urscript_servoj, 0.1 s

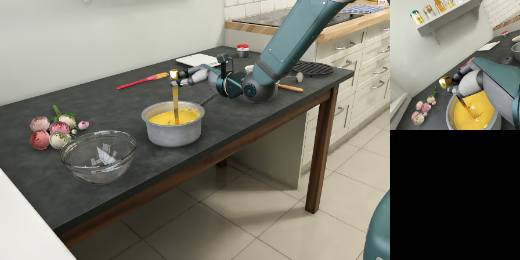R joints -5 26 121 -49 78, 695 92 955, 72 65 -24, 69 -72 8, 0, tips 15 39 124, 23 53 126, 6 52 124. Torso joints 489. Camera 27 646 1247, 65 -61 -45, -69 -72 -3
servoj([-0.0875, 0.4614, 2.1083, -0.8574, 1.3622])
rq_move(255)
set_thumb([0.015, 0.039, 0.124])
set_index([0.023, 0.053, 0.126])
set_middle([0.006, 0.052, 0.124])
set_torso([0.489])

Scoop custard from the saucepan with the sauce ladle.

servoj([-0.0930, 0.3999, 2.1035, -0.7963, 1.3310])
set_thumb([0.016, 0.050, 0.120])
set_index([0.022, 0.045, 0.122])
set_middle([0.005, 0.046, 0.121])
